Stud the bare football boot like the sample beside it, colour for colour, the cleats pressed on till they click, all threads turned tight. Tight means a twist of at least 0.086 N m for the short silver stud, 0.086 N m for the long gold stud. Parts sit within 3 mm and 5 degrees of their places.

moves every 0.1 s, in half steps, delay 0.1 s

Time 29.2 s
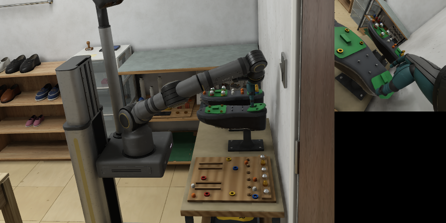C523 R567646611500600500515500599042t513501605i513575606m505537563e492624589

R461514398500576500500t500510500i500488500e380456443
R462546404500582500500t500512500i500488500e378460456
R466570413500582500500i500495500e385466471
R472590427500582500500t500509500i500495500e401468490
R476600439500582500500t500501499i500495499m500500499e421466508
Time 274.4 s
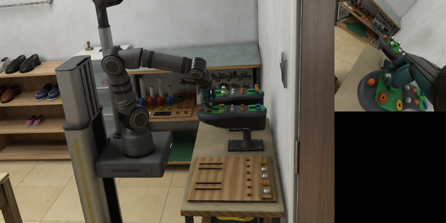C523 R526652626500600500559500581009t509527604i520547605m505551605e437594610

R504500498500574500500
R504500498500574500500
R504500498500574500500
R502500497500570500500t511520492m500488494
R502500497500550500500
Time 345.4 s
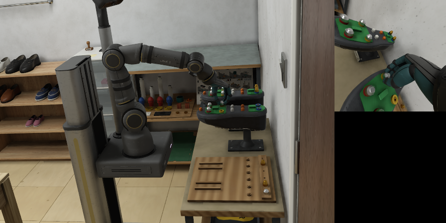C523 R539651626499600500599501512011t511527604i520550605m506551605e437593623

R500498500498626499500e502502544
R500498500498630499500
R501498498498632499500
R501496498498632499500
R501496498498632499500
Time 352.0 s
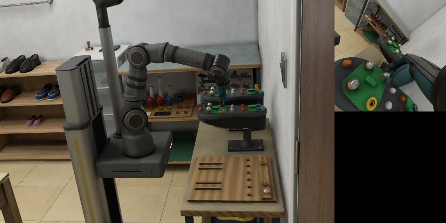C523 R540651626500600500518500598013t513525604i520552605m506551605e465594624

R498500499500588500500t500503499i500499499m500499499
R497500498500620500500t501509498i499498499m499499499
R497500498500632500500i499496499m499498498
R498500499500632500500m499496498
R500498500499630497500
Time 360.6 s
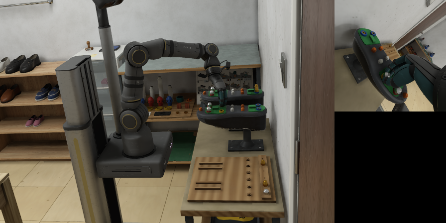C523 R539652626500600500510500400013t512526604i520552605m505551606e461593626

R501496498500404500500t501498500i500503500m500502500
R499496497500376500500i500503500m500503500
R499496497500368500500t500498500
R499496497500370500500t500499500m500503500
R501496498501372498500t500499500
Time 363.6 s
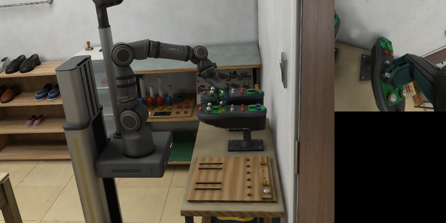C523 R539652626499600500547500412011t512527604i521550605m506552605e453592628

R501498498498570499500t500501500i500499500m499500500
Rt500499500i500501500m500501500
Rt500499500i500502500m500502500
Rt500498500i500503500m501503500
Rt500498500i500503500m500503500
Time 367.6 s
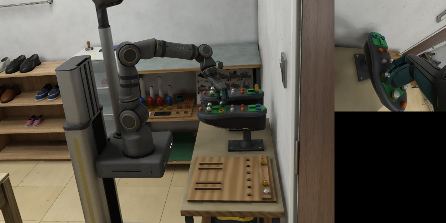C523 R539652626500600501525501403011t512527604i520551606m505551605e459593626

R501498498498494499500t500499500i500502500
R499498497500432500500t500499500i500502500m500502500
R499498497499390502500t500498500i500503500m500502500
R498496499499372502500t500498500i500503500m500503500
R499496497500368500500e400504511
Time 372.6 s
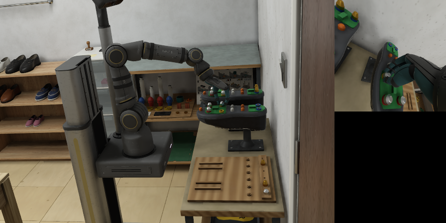C523 R539652626500600500580500439009t511529604i521550605m505552606e440592630

R502500497500570500500
R502500497500570500500
R502500497500552500500
Rt509524490m498488494
R499498497
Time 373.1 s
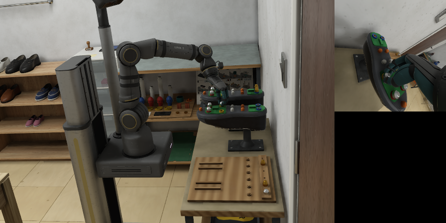C523 R539652626500600500537500407009t509528604i521548605m507551605e453592628

Rt511524490
hold
Rt510521492i497492497m499490495
Rt504509498i499497499m500496499
R499498497502496501500t499500500i500500499m500501500
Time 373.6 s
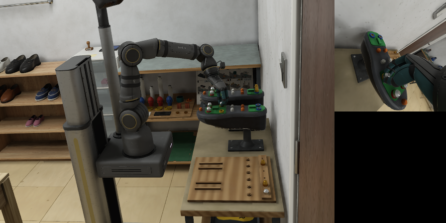C523 R539652626500600500536500407009t510528605i521549605m506551605e453592628

R501498496502488501500t499499500i500501500
R501500496500476500500t500499500i500501500m500502500
R501500498500448500500t500498500i500502500m500502500
R500498500500418500500t501496499i500504500m500505500
R501496498502396501500t502494499i499507500m500505500
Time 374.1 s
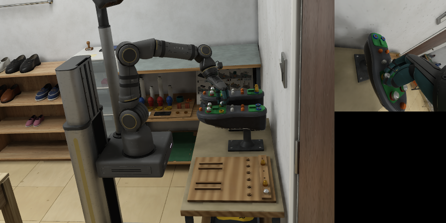C523 R539652626499600500555500417015t509525605i522551605m506554606e446592630

R499496497500388500500t503495499
R501496498501384498500t502498500m500501500
R501496498501384498500
R501496498501386498500t501501500
R502498497500386500500
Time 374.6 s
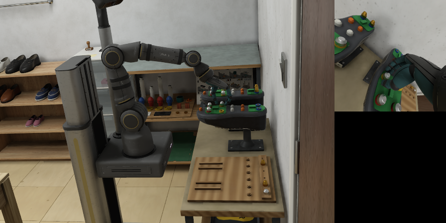C523 R539651626499600500599501488025t512521604i521558605m506558606e436593625

R502500497500386500500t501500500
R502502497500384500500
R501502498501384498500
R501502498501384498500t500501500i499499500m500497499
R503500499501384498500t500504500i499496500m500494499
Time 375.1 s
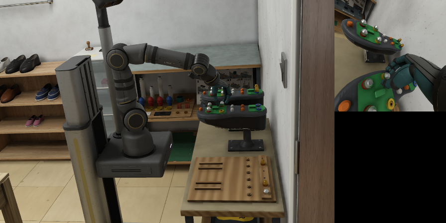C523 R539652626499600500572501570024t513521604i521558605m506558606e450592621

R503502499501386498500
R501502498501418498500t500504500i500496500m500495500
R499502497503456499500t500503500i500496500m500496500
R499500497502488501500t500499500i500496500m500496500
Rt500498500i500496500m500501500
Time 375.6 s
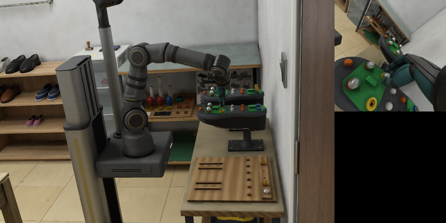C523 R539652626500600500516500599014t513525604i520553605m506551605e465594624

R500500500499520502500i500496500
R498500499500542500500t500506499i500498499m499497499
R498500499500560500500t501515496i499495498m499492497
R499500497500566500500t502520494i499493497m499490496
R501500498498568499500t502514496i499495498m500492497
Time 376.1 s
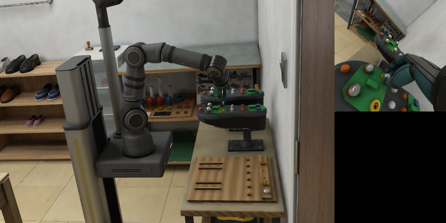C523 R539652626500600500541500591011t512526604i520550605m505550605e456592622

R500500500498568499500i499494498
R500498500500568500500
R501500498500568500500t505513496m499491496
R501500498500570500500t506514495
R501500498500570500500t506514496
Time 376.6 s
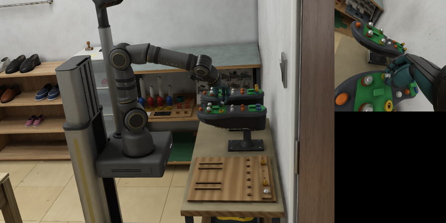C523 R539652626500600500582501558010t510527604i520549604m506551605e443592620

R501500498500570500500m499490496
R501500498500570500500t507515495i498494498m499489495
R501498498500570500500t508518493i498492497m500488494
R500498500501568498500t509518493
R502500501501550498500i497490496
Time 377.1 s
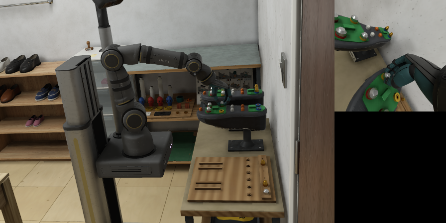C523 R539652626500600500600500508009t509528603i521550605m505550605e436593623

Rm499489495
R502498501500510500500
Rt511519493
hold
Rt510517494i499492497m499491495
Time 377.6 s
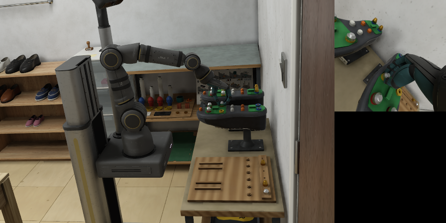C523 R540652626501600500600499491009t509527604i520549605m506549605e436593625

Rt504507498i499497499m499496498
Rt499500500i500501500m500501500
Rt500499500
R500500500t500498500i500502500m501502500
Rt501498500i500502500m500502500
Rt501496500i500505500m500505500
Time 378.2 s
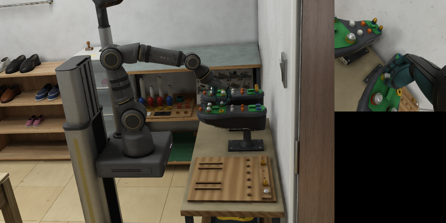C523 R540652626501600500600499491015t508525604i520552605m506552605e436593625

Rt503495500i500506500m500507499
Rt503497501m500506500
Rt503498500m500503500
hold
Rt502500500
hold
R501498498
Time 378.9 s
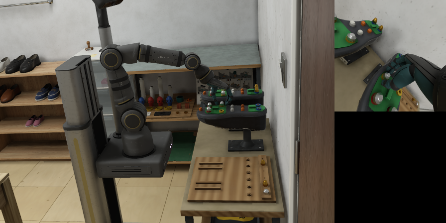C523 R539652626500600500600500490025t512521604i520558605m506558605e436593625

R501496498
R502484494
R503468485
R508464458500504500500
R516468427501508503500
R522486400501514503500
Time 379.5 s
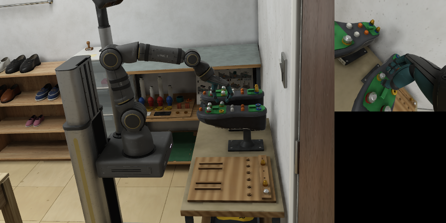C523 R540647622500600500599500489025t513521604i520558605m506558605e436593625

R525504385500516500500
R525520378498518499500
R525528378498518499500
R525536380500518500500
R524540382500516500500
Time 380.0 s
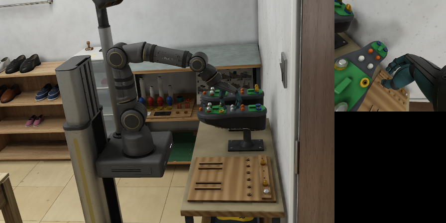C523 R546649596500600500597500477025t513521604i520558605m506558605e447592622

R524544382500516500500
R524542382498518499500
R524544382498518499500
R523544384498518499500
R523544384500516500500
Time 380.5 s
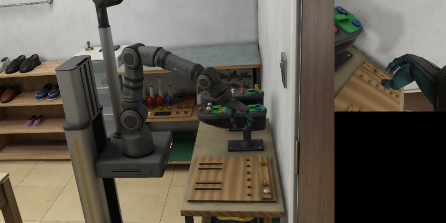C523 R551659570500600500593501464025t513521604i520558605m506558605e464594617

R523544384498516499500
R523544384498518499500
R523544384498518499500
R525544385500518500500
R525546385500516500500
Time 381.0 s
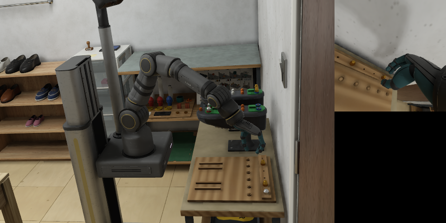C523 R556669543499600500588501452025t513521604i520558605m506558605e480604606

R522550397498514499500
R517554416498512499500
R513548444499508497500
R508542469
R503526488
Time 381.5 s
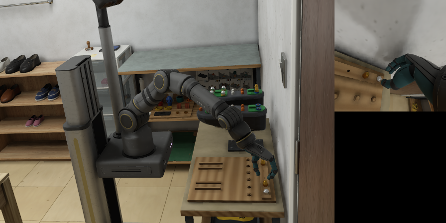C523 R560680524499600500583501444025t513521604i520558605m506558605e489616594

R502512497
R502504501
hold
hold
hold
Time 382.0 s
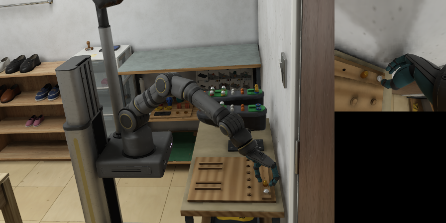C523 R561683523500600500583500444025t513521604i520558605m506558605e489616594

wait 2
R500508500
R501520498
R501530498
R501534498
R498532499
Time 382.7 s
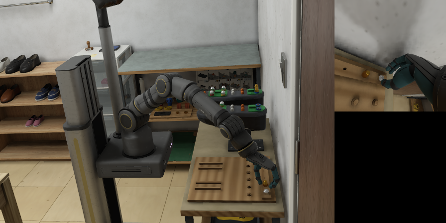C523 R561686523500600500583500444025t513521604i520558605m506558605e490618593

R498528499
R500520500
R502514501
hold
R500502500
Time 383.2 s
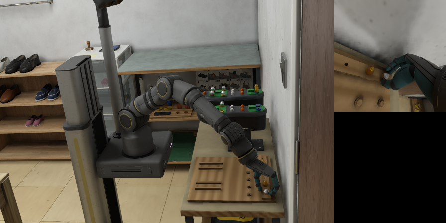C523 R561692523500600500583500444025t513521604i520558605m506558605e490619592

Rm499500500
Rt500504500i500496500m499495500
hold
Rt500504500
Rt500504500i500496500m500495500
Ri500496500m500495500
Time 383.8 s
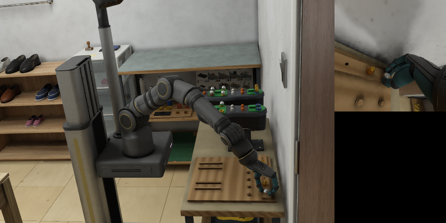C523 R561692523500600500583500444017t513524604i520554605m505554605e490619592

Rt500498500
Rt500498500i500496500m501500500
Ri500496500m500501500
Rt500501500i500499500m500499500
Rt500505499m500497499
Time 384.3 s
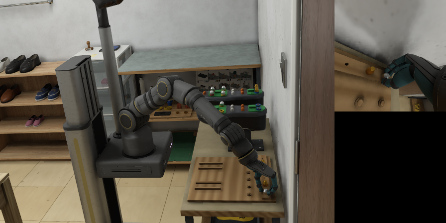C523 R561692523500600500583500444015t513523605i520550605m505551605e490619592

Rt501510498i499498499m500495498
hold
Rt500507499i499497499
hold
Rt500505499
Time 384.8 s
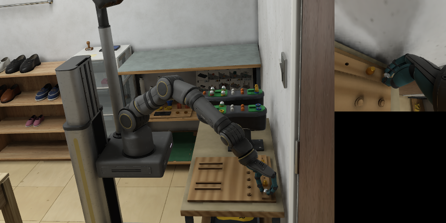C523 R561692523500600500583500444012t513526604i520550605m505550605e490619592

hold
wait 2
R500492500
R500482500
R498466506500498500500
R496452517500494500500
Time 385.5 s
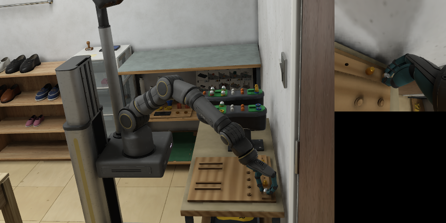C523 R561690523500600500583500444012t513525605i520550605m505550605e490618593

R490440541500474500500e474460521
R482432565500452500500
R476430587500434500500
R473432600500428500500t500507498i500496499
R471434607500424500500t500508498m500496499
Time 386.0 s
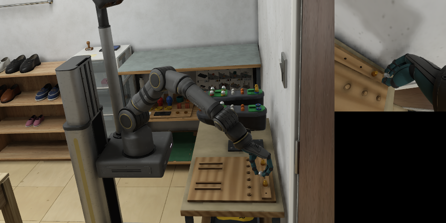C523 R557676535500600500596500471012t513525605i520550605m505550605e480607597

R471434607502424501500t500509497m500495498
R471434607502422501500
R471434607502422501500
R471434607502422501500m499495498
R469436609502424501500
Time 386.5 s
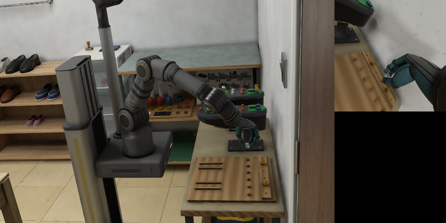C523 R551662559500600499596500529011t513526604i521550605m506550605e471600603

R469436609502424501500
R469436609502424501500
R471438610502422501500
R470444612502422501500
R471454615502422501500
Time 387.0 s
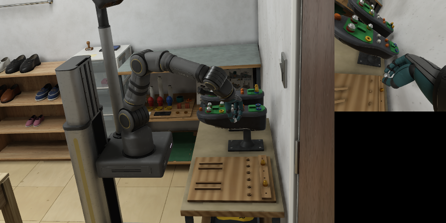C523 R544648584501600499563500577011t513526604i521550605m505550605e467596609

R470466616501426503500
R471490607501436503500
R474510591502450501500
R484526561502470501500
R493530533t501505499i499497499m500497499
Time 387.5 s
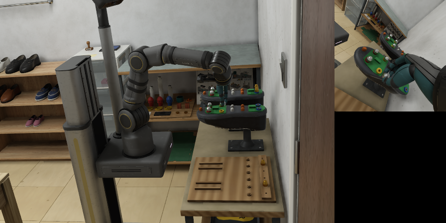C523 R538644607500600500519500598011t513526604i521550605m505550605e465595614

R497524512
hold
hold
hold
hold
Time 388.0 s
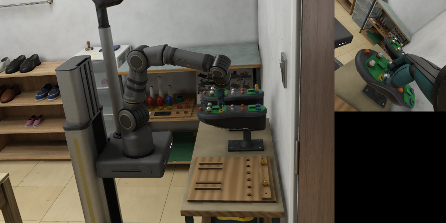C523 R537648610500600500516500599012t513525604i520550605m505550605e464595615

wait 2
R499504497511500498500
R499506497517500497500
R499510497517500497500
R499510497
R500508500
R502506501
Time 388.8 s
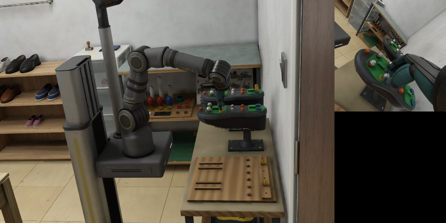C523 R537649610502600508516491598012t513525604i520550605m505550605e465595613

R503504502
R503504502
R503504502
R502504501
R498504499
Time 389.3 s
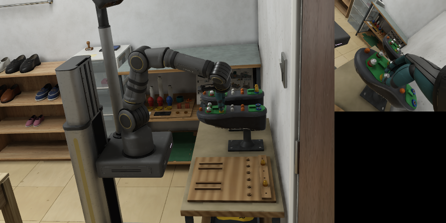C523 R537651611502600508516491598012t513525604i520550605m505550605e465595613

R499504497499502502500
R499502497491508503500
R500502500483522503500
R500500500485558505500
R500500500491594503500
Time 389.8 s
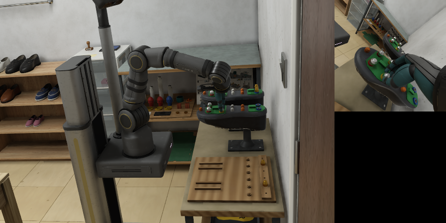C523 R537651611500600502524498597012t513526604i520550605m505550605e462594616

R501498498497620501500
R498498499500628500500
R498500499500630500500t501507498i499496498m500496498
R498500499500630500500t501508498m500495498
R501498498498630499500
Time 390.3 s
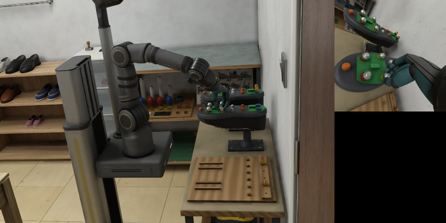C523 R537651611499600500592501539011t512526604i520550605m505550605e442592631

R500496500498630499500i499495499m500494498e467522591
R500496500498630499500
R500496500498630499500e526536617
R503496499498630499500
R503496499498630499500e578554611
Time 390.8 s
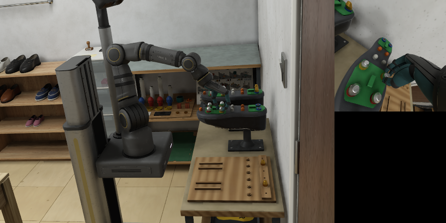C523 R537651611500600501582500443011t512527604i520551606m505551606e442599653

R501496498500632500500
R501498498499624502500
R500500500499586502500t501504499i499497499
R502502501500542500500
hold
